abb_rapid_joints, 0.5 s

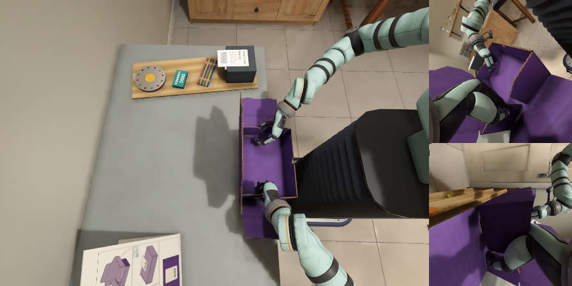R joints 15 38 -38 113 46 -45 -45, 441 -111 828, 71 0 -70, 0 100 0, 23, tips 13 22 104, 18 57 105, 4 57 105. L joints 37 43 -44 103 85 -67 -30, 452 101 854, 28 0 -96, 1 100 0, 0, tips 13 -33 103, 15 -43 105, 4 -43 104. Torso joints 285. Base. Camera 592 174 1533, 1 -33 -94, -100 -2 0
T_ROB_R: MoveAbsJ [15.3,38.3,-37.8,112.6,46.2,-44.9,-45.5], vmax, fine, tool0;
T_ROB_R: g_MoveTo 22.6;
T_ROB_R: Set_thumb [12.6,21.6,104.4];
T_ROB_R: Set_index [17.8,56.8,105.0];
T_ROB_R: Set_middle [3.8,56.8,105.0];
T_ROB_L: MoveAbsJ [37.0,42.5,-43.7,103.1,85.3,-66.9,-29.7], vmax, fine, tool0;
T_ROB_L: g_MoveTo 0.0;
T_ROB_L: Set_thumb [12.9,-32.7,103.2];
T_ROB_L: Set_index [15.5,-43.0,104.5];
T_ROB_L: Set_middle [4.1,-43.4,103.9];
Set_torso [285.4];
Set_base [0.0,0.0,0.0];

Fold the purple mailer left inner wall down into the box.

T_ROB_R: MoveAbsJ [16.3,37.9,-38.4,110.1,46.0,-42.4,-47.3], vmax, fine, tool0;
T_ROB_R: g_MoveTo 0.0;
T_ROB_R: Set_thumb [17.3,59.3,86.3];
T_ROB_R: Set_index [17.1,30.1,94.3];
T_ROB_R: Set_middle [3.8,42.4,99.8];
T_ROB_L: MoveAbsJ [37.1,42.4,-43.7,102.8,85.3,-66.8,-29.9], vmax, fine, tool0;
T_ROB_L: g_MoveTo 0.2;
T_ROB_L: Set_thumb [16.7,-47.9,97.1];
T_ROB_L: Set_index [16.7,-30.7,98.6];
T_ROB_L: Set_middle [4.1,-40.6,102.7];
